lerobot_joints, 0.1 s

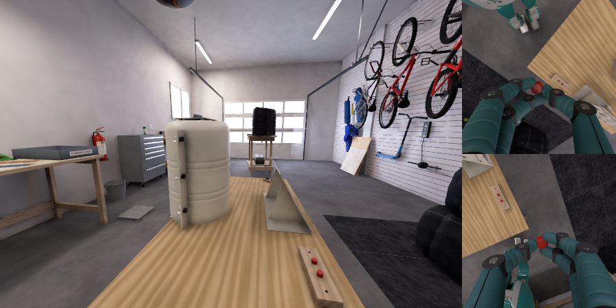R joints 123 48 -71 57 -81 113 -57, 568 -184 1215, 8 -7 -99, 8 -99 7, 3, tips 0 -9 144, 12 13 146, -12 8 146. L joints 119 38 -51 92 112 -114 -28, 376 3 1203, 1 -1 -100, 46 89 -1, 0, tips 0 11 145, 12 -13 146, -12 6 142. Torso joints 462. Base. Head 34 9. Camera 184 52 1068, 82 56 -15, 56 -83 0
{"right_j1.pos": 123.2, "right_j2.pos": 48.3, "right_j3.pos": -71.5, "right_j4.pos": 57.1, "right_j5.pos": -81.3, "right_j6.pos": 112.6, "right_j7.pos": -57.3, "right_grip.pos": 2, "right_thumb_x.pos": 0.0, "right_thumb_y.pos": -9.5, "right_thumb_z.pos": 144.3, "right_index_x.pos": 11.5, "right_index_y.pos": 12.8, "right_index_z.pos": 145.6, "right_middle_x.pos": -11.5, "right_middle_y.pos": 8.2, "right_middle_z.pos": 145.5, "left_j1.pos": 119.1, "left_j2.pos": 37.6, "left_j3.pos": -51.2, "left_j4.pos": 92.2, "left_j5.pos": 111.9, "left_j6.pos": -114.3, "left_j7.pos": -27.9, "left_grip.pos": 0, "left_thumb_x.pos": 0.0, "left_thumb_y.pos": 11.4, "left_thumb_z.pos": 145.1, "left_index_x.pos": 11.5, "left_index_y.pos": -12.8, "left_index_z.pos": 145.9, "left_middle_x.pos": -11.5, "left_middle_y.pos": 5.6, "left_middle_z.pos": 141.5, "t1.pos": 461.7, "forward.pos": 0.0, "left.pos": 0.0, "turn_left.pos": 0.0, "pan.pos": 34.3, "tilt.pos": 8.9}

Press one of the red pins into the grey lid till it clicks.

{"right_j1.pos": 123.3, "right_j2.pos": 48.3, "right_j3.pos": -71.4, "right_j4.pos": 57.2, "right_j5.pos": -81.3, "right_j6.pos": 112.6, "right_j7.pos": -57.2, "right_grip.pos": 0, "right_thumb_x.pos": 0.0, "right_thumb_y.pos": 16.0, "right_thumb_z.pos": 128.9, "right_index_x.pos": 11.5, "right_index_y.pos": -15.1, "right_index_z.pos": 130.6, "right_middle_x.pos": -11.5, "right_middle_y.pos": -7.7, "right_middle_z.pos": 137.7, "left_j1.pos": 119.1, "left_j2.pos": 37.7, "left_j3.pos": -51.1, "left_j4.pos": 92.3, "left_j5.pos": 112.0, "left_j6.pos": -114.3, "left_j7.pos": -27.9, "left_grip.pos": 0, "left_thumb_x.pos": 0.0, "left_thumb_y.pos": -5.2, "left_thumb_z.pos": 137.4, "left_index_x.pos": 11.5, "left_index_y.pos": 11.6, "left_index_z.pos": 133.2, "left_middle_x.pos": -11.5, "left_middle_y.pos": 10.9, "left_middle_z.pos": 138.4, "t1.pos": 461.7, "forward.pos": -13.6, "left.pos": 26.4, "turn_left.pos": -0.2, "pan.pos": 34.2, "tilt.pos": 8.9}
